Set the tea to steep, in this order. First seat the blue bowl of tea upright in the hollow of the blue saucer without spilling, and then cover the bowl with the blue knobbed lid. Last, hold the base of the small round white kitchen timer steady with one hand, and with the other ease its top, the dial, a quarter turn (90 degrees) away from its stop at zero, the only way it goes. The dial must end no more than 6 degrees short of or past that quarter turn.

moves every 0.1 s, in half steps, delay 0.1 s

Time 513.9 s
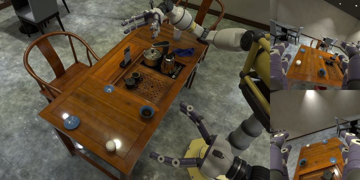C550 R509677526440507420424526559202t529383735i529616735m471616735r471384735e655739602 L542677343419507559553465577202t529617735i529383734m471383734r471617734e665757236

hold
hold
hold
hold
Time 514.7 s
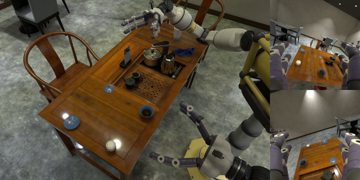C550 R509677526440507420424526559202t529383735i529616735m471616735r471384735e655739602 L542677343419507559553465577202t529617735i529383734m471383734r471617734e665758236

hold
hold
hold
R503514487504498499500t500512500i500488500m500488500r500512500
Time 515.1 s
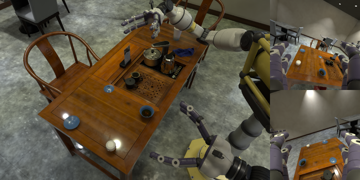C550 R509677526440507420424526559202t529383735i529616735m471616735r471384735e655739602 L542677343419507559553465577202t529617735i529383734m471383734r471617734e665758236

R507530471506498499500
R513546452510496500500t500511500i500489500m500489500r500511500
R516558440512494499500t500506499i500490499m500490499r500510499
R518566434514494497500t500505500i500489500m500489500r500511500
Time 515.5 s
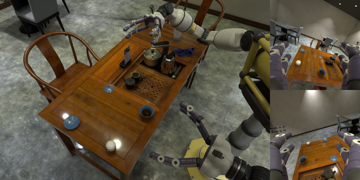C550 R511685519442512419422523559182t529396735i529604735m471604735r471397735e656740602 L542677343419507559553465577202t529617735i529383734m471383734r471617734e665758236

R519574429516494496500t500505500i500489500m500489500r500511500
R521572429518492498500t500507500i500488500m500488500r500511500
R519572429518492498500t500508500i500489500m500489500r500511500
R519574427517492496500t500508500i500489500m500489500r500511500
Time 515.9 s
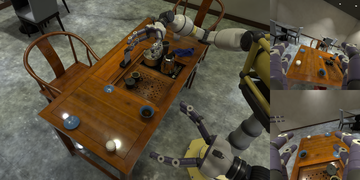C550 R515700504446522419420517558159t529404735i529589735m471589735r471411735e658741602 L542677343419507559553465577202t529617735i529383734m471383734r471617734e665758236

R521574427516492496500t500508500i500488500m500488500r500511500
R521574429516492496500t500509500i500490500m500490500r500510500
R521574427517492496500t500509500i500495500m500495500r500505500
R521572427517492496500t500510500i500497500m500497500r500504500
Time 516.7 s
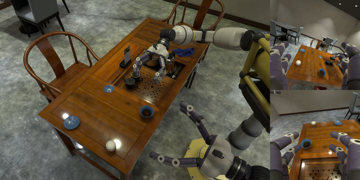C550 R524733472455544422415508553122t529424735i529571735m471571735r471429735e652738602 L542677343419507559553465577202t529617735i529383734m471383734r471617734e665758236

R521574427517492496500t500503500i500504500m500504500r500497500
R519572429517492496500i500503500m500503500r500497500
R519572427516492496500e456536455
R518566432516494496500e460538454
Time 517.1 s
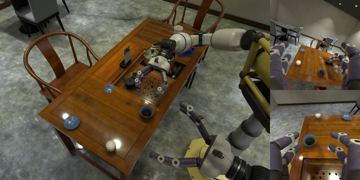C550 R528750457461554426413503548121t529426735i529573735m471573735r471427735e644742596 L542677343419507559553465577202t529617735i529383734m471383734r471617734e665758236

R516556440514496499500
R512540458510496500500
R508526473506496499500 L502500500
R503512489503498497500
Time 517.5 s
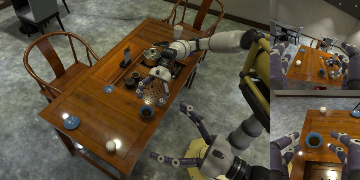C550 R531761446463561429411499546122t529426735i529574735m471574735r471426735e637749588 L542677343419507559553465577202t529617735i529383734m471383734r471617734e665758236

R501502496
hold
hold
hold
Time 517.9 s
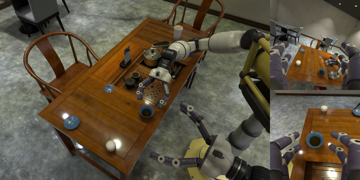C550 R532762445464562430411500545122t529426735i529574735m471574735r471426735e636749587 L542677343419507559553465577202t529617735i529383734m471383734r471617734e665758236

Re496480516
Re491456529
Re488446534
Re488444534
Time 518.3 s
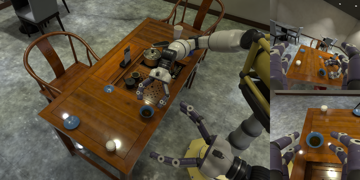C550 R532762444464562430411500546122t529426735i529574735m471574735r471426735e634745589 L542677343419507559553465577202t529617735i529383734m471383734r471617734e665758236

Re487446532
R500500502e488446528
Re490448525
Re489448523
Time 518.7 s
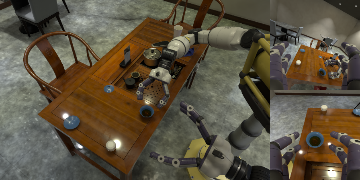C550 R532762444464562430411500546122t529426735i529574735m471574735r471426735e631734595 L542677343419507559553465577202t529617735i529383734m471383734r471617734e665758236

Re489450521
Re491452521
Re490454517
Re489456515
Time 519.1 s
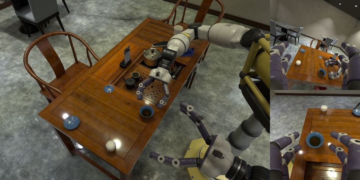C550 R532762444464562430411500546122t529426735i529574735m471574735r471426735e629724599 L542677343419507559553465577202t529617735i529383734m471383734r471617734e665758236

Re491458515
Re491458513
Re490460511
Re490462509
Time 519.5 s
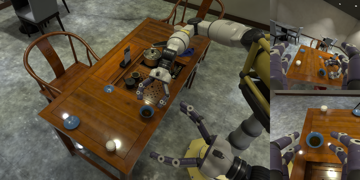C550 R532762444464562430411500546122t529426735i529574735m471574735r471426735e627715602 L542677343419507559553465577202t529617735i529383734m471383734r471617734e665758236

Re489462507
Re491464506
Re491468504
Re491468504
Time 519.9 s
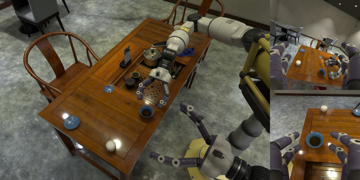C550 R532762444464561430411500546122t529426735i529574735m471574735r471426735e624707603 L542677343419507559553465577202t529617735i529383734m471383734r471617734e665758236

Re491466504
Re491466504
Re490468502
Re490470500
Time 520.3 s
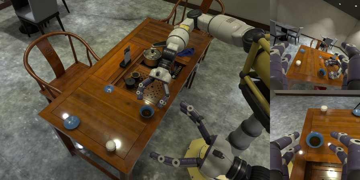C550 R532762445464561430411500546122t529426735i529574735m471574735r471426735e623700604 L542677343419507559553465577202t529617735i529383734m471383734r471617734e665758236

Re489470499
Re492470502
Re492472500
Re492472500
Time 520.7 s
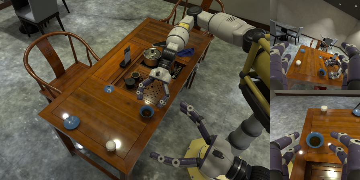C550 R532762445464561430411500546122t529426735i529574735m471574735r471426735e621694605 L542677343419507559553465577202t529617735i529383734m471383734r471617734e665758236

Re492472500
Re492470500
Re489468497
Re492468500
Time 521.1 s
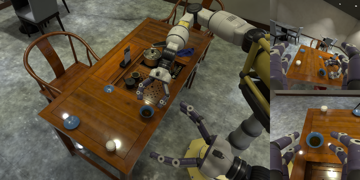C550 R532762445464561430411500545122t529426735i529574735m471574735r471426735e619688604 L542677343419507559553465577202t529617735i529383734m471383734r471617734e665758236

Re491472498
Re491470498
Re491470498
Re490476494
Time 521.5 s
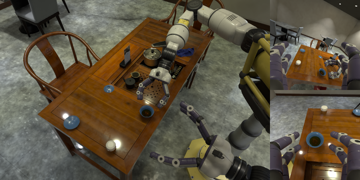C550 R532762445464561430411500545122t529426735i529574735m471574735r471426735e617682604 L542677343419507559553465577202t529617735i529383734m471383734r471617734e665758236

hold
hold
hold
hold
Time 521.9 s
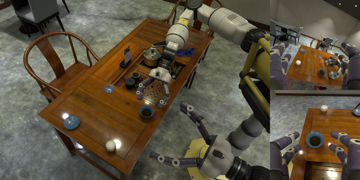C550 R532762445464562430411500545122t529426735i529574735m471574735r471426735e616679604 L542677343419507559553465577202t529617735i529383734m471383734r471617734e665758236

R496514491t500512500i500489500m500489500r500511500
R491532482t500505500i500493500m500493500r500507500
R486548470i500497500m500497500r500503500
R482554467t500504500i500495500m500495500r500505500
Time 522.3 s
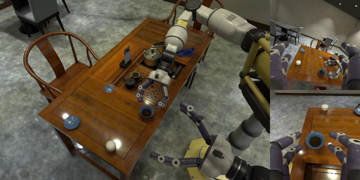C550 R530766442465562430411500545108t529433735i529566735m471566735r471433735e614681602 L542677343419507559553465577202t529617735i529383734m471383734r471617734e665758236

R483544465t500509499i500488499m500488499r500512499e461524466
R481530466t500504500i500496500m500496500r500504500
R484516469t500506499i500492499m500492499r500508499
R488510476t500499500i500503500m500503500r500497500
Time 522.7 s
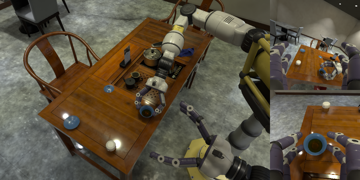C550 R526775434465562430411500545095t529439734i529560734m471560734r471440734e605685595 L542677343419507559553465577202t529617735i529383734m471383734r471617734e665758236

R493504487t500499500
hold
hold
Rt500506500i500494500m500494500r500506500
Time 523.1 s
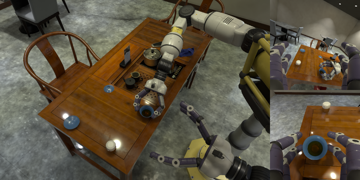C550 R525776431465562430411500545098t529438734i529561734m471561734r471439734e602687592 L542677343419507559553465577202t529617735i529383734m471383734r471617734e665758236

Rt500512500i500488500m500488500r500512500
Rt500512500
Rt500507497i500494498m500494498r500506498
Rt500504499i500493499m500493499r500507499
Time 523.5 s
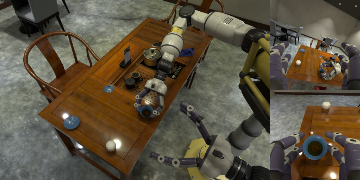C550 R525776432464562430411500545076t529449734i529551734m471552734r471448734e603688592 L542677343419507559553465577202t529617735i529383734m471383734r471617734e665758236

Rt500510498i500484497m500483497r500517497
R500496500t500515498i500476496m500475495r500526495
R500484500t500510498i500484497m500479496r500521496
R500470500t500502500i500496499m500482497r500517497
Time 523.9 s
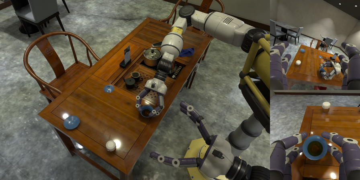C550 R525775432464562430411500545045t529462731i529533731m471550734r471451734e603688592 L542677343419507559553465577202t529617735i529383734m471383734r471617734e665758236

R500458500t500496501i500505501m500484497r500515497
R500454500i500507502m500486498r500514498
R500462500t500497501i500506502m500487498r500513498
R500476498t500497501r500512498e498480500
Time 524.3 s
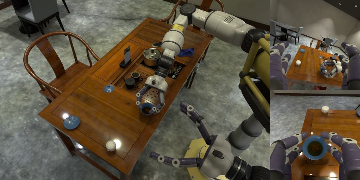C550 R525767432464562430411500546049t529460732i529535731m471550734r471450734e604684594 L542677343419507559553465577202t529617735i529383734m471383734r471617734e665758236

R500488498m500488498
hold
Rm500487498 L500500500
hold
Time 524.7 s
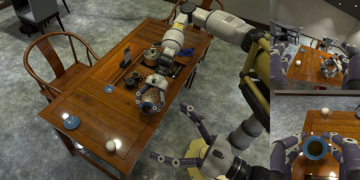C550 R525765432464562430411500545054t529458733i529537732m471550734r471450734e604682594 L542677343419507559553465577202t529617735i529383734m471383734r471617734e665758236

R498498500
R485498498500502500500
R470498495500506500500
R452500491500510500500
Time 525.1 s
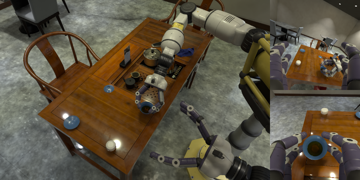C550 R523764431464562430411500546054t529458733i529537732m471550734r471450734e603682593 L542677343419507559553465577202t529617735i529383734m471383734r471617734e665758236

R438500493500512500500
R425500490500516500500
R410496487500518502500e464516462
R402496485500520502500e461512458
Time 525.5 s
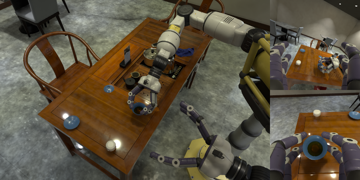C550 R509765429458562434416501554054t529458733i529537732m471550734r471450734e598684588 L542677343419507559553465577202t529617735i529383734m471383734r471617734e665758236

R395496485500522502500e456516449
R393498485500524502500e458520449
R395498485501524504500e460524446
R393496483501524504500e461528444
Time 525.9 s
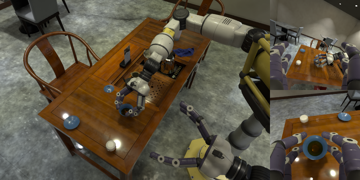C550 R486764426449562441425501566054t529458733i529537732m471550734r471450734e588686577 L542677343419507559553465577202t529617735i529383734m471383734r471617734e665758236

R395498485501524504500e460524438
R393498485501524504500
R393498485501524504500
R395498483501524504500
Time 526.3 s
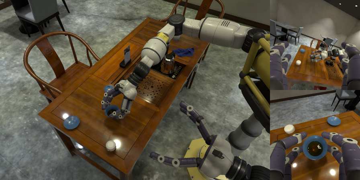C550 R463764423441563449436501577054t529457733i529537732m471550734r471450734e579689564 L542677343419507559553465577202t529617735i529383734m471383734r471617734e665758236

R393498483501524504500e461518419
R393498483501524504500e462510415
R395496485501524504500
R393496483501524504500
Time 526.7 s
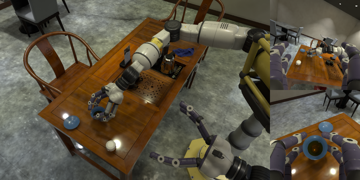C550 R439764420434563459448501586054t529457733i529537732m471550734r471450734e570691547 L542677343419507559553465577202t529617735i529383734m471383734r471617734e665758236

R395498483501524504500
R393500483501524506500
R397500484501522506500
R404502487501518506500
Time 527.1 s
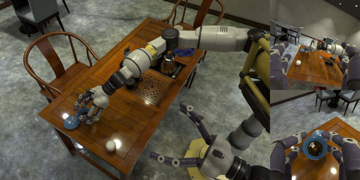C550 R416763417429563469461502592054t529457733i529537732m471550734r471450734e563693525 L542677343419507558553465577202t529617735i529383734m471383734r471617734e665758236

R415504490503514505500
R432508492
R445506493501506506500
R458504496
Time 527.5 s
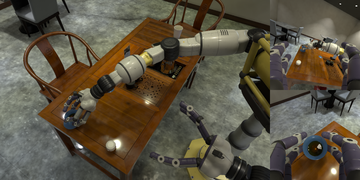C550 R400765414427563474467501594054t529457733i529537732m471550734r471450734e561695500 L542677343419507558553465577202t529617735i529383734m471383734r471617734e665758236

R471502499
R485502500
R494500500
hold
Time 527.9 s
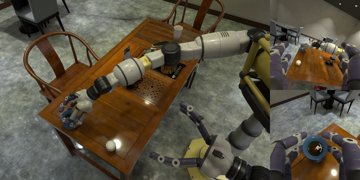C550 R395765414426562475468501595054t529457733i529537732m471550734r471450734e561696488 L542677343419507559553465577202t529617735i529383734m471383734r471617734e665758236

hold
hold
hold
hold
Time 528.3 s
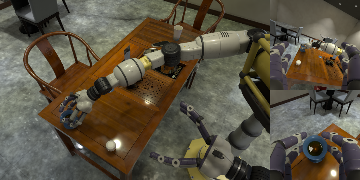C550 R394765414425561475469500595054t529457733i529537732m471550734r471450734e561696488 L542677343419507559553465577202t529617735i529383734m471383734r471617734e666758236

R499498502
hold
hold
hold
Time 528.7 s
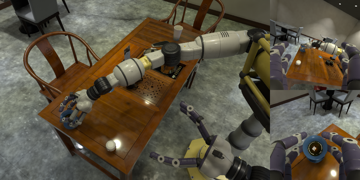C550 R394765414425561475469500595054t529457733i529537732m471550734r471450734e561696488 L542677343419507559553465577202t529617735i529383734m471383734r471617734e665758236

R502512501
R502524501
R502532501
R502530500
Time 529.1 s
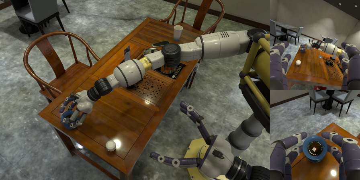C550 R395768414425561476469500595054t529457733i529537732m471550734r471450734e561697488 L542677343419507559553465577202t529617735i529383734m471383734r471617734e665758236

R502526500
R500518500
R500514500
R502512500
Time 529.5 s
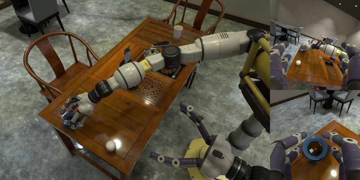C550 R395774415425561475469500595054t529457733i529537732m471550734r471450734e562700486 L542677343419507559553465577202t529617735i529383734m471383734r471617734e665758236

hold
R500502500
Rt500496501i500506501m500493499r500506499
Rt500487501i500517502m500504500r500496500
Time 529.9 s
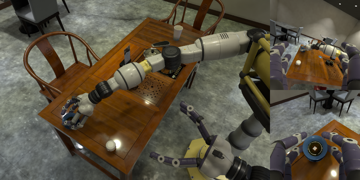C550 R395775415425561475469500595054t529457733i529538732m471550734r471450734e562701486 L542677343419507559553465577202t529617735i529383734m471383734r471617734e665758236

Rt500482501i500523502m500511500r500489500
Rt500485501i500519502m500512501r500487501
hold
Ri500504500m500504500r500496500
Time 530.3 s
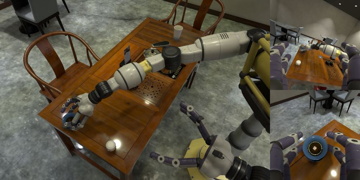C550 R395775414425561475469500595095t529439734i529560735m471560735r471439734e562701485 L542677343419507559553465577202t529617735i529383734m471383734r471617734e665758236

Rt500499500
hold
hold
hold
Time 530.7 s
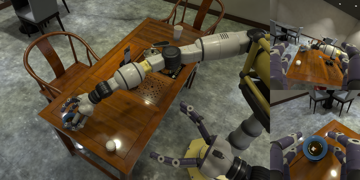C550 R395775415425561475469500595098t529438735i529562735m471562734r471438734e562701485 L542677343419507559553465577202t529617735i529383734m471383734r471617734e665758236

hold
R500502500
hold
hold
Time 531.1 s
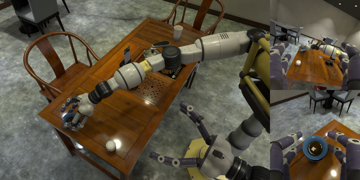C550 R395775415425561475469500595098t529438735i529562735m471563734r471438734e562701485 L542677343419507559553465577202t529617735i529383734m471383734r471617734e665758236

hold
R517492504
R535482510
R548458519
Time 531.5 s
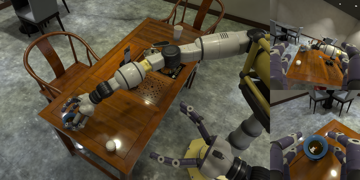C550 R397774415424561476470500595098t529438735i529562735m471563734r471438734e562701488 L542677343419507559553465577202t529617735i529383734m471383734r471617734e666758236

R552438520t500506500i500494500m500494500r500506500
R555426530t500512500i500488500m500488500r500512500
R554434544t500512500i500488500m500488500r500512500
R552462567t500512492i500488493m500488495r500512495e513464610
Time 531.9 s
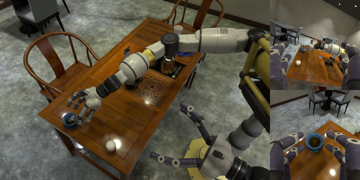C550 R408761420423560477470499595083t529446735i529555735m471555734r471445734e561694512 L542677343420507559553465577202t529617735i529383734m471383734r471617734e666758236

R549500583499496494500t500512484i500488483m500488485r500512486e523486610
R548520595t500512479i500487477m500486477r500514477e530498612
R549522597499496496500t500512484i500489483m500489482r500511482e535500609
R548520593t500508491i500490492m500490490r500510490e540504601
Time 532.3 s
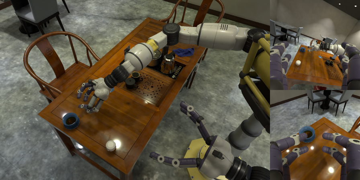C550 R419760438424560476470499595050t529462716i529537715m471537716r471463716e566691536 L542677343420507559553465577202t529617735i529383734m471383734r471617734e666758236

R548520595499496496500i500492498m500492497r500508497e544500600
R548522595
R549524599t500502500
R550522595500496498500t500495502i500498499m500498499r500502499
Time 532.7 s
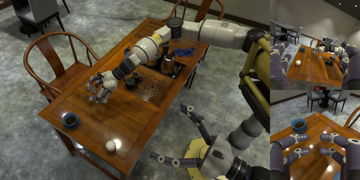C550 R430764458425561475468500595035t529468711i529528711m471529710r471471711e575692557 L542677343420507559553465577202t529617735i529383734m471383734r471617734e666758236

R548520595t500503498i500492497m500492497r500508497
R549522597t500501498i500498499m500498499r500502499
R548522595t500507497i500495498m500495498r500505498e558492574
R545520588500498498500t500503501i500504502m500504502r500496502e553488565
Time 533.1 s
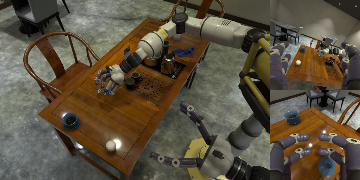C550 R440769478425561474467500594028t529470710i529524709m471524709r471476709e587693575 L542677343420507559553465577202t529617735i529383734m471383734r471617734e665758236

R540516577t500502501
R528512553
R517510535
R508504516
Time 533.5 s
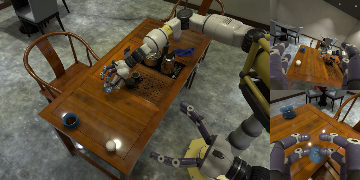C550 R448771492425561473466500594029t529472710i529527711m471527710r471473710e598692587 L542677343419507559553465577202t529617735i529383734m471383734r471617734e666757236

R503502505
R500500502501500498500
hold
hold
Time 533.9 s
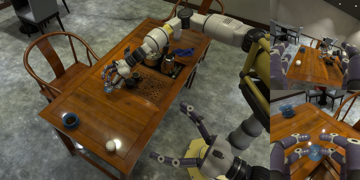C550 R449772493426561473466500594029t529472710i529527711m471527710r471473710e599691589 L542677343419507559553465577202t529617735i529383734m471383734r471617734e666758236

R500514500
R498526499
R498532499
R498530500
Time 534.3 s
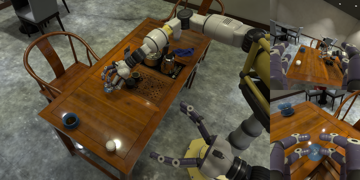C550 R448776493426562473466500594029t529472710i529527711m471527710r471473710e599692588 L542677343419507559553465577202t529617735i529383734m471383734r471617734e666758236

R498524500
R498522500
hold
R500504502
